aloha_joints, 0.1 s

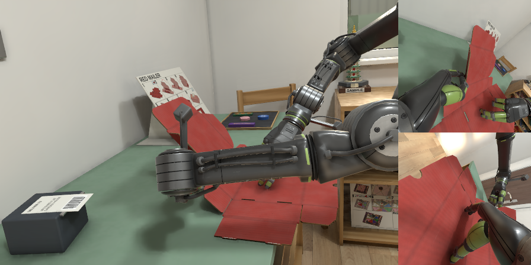R joints 58 34 -96 101 28 -30 0, 456 -10 794, 48 0 -88, 9 99 5, 96, tips 14 -15 122, 24 106 124, 6 106 125, -10 40 66, -21 38 60. L joints 41 16 -3 43 81 -85 -6, 552 155 871, -43 -83 -35, -90 37 21, 0, tips 33 -79 94, 28 -108 123, 6 -40 64, -10 -38 59, -22 -37 54. Torso joints 452. Base. Camera 328 802 1132, 35 -90 -25, -94 -34 -10
[0.713, 0.288, -0.058, 0.758, 1.415, -1.485, -0.107, 0.00, 0.033, -0.079, 0.094, 0.028, -0.108, 0.123, 0.006, -0.040, 0.064, -0.010, -0.038, 0.059, -0.022, -0.037, 0.054, 1.014, 0.587, -1.679, 1.765, 0.489, -0.529, 0.004, 1.00, 0.014, -0.015, 0.122, 0.024, 0.106, 0.124, 0.006, 0.106, 0.125, -0.010, 0.040, 0.066, -0.021, 0.038, 0.060, 0.452, 0.000, 0.000, 0.000]

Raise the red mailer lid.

[0.736, 0.264, -0.103, 0.760, 1.379, -1.488, -0.124, 0.00, 0.033, -0.078, 0.095, 0.029, -0.104, 0.123, 0.006, -0.040, 0.064, -0.010, -0.038, 0.059, -0.021, -0.037, 0.055, 0.993, 0.579, -1.687, 1.735, 0.481, -0.513, 0.005, 0.95, 0.027, 0.001, 0.127, 0.028, 0.095, 0.127, 0.007, 0.106, 0.125, -0.010, 0.040, 0.066, -0.021, 0.038, 0.060, 0.451, 0.000, 0.000, 0.000]
